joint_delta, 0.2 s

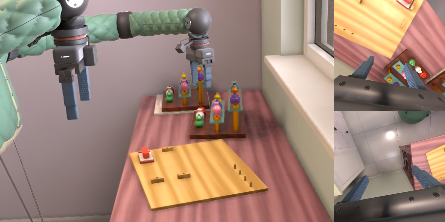R joints 145 87 -121 123 -75 108 -143, 524 -526 1180, 0 0 -100, 0 100 0, 110. L joints 86 46 -81 104 89 -97 87, 775 200 1012, 0 0 -100, -48 88 0, 75. Torso joints 638. Base. Camera 755 -1461 1463, -6 95 -31, 100 4 -7

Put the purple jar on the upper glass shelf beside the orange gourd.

done
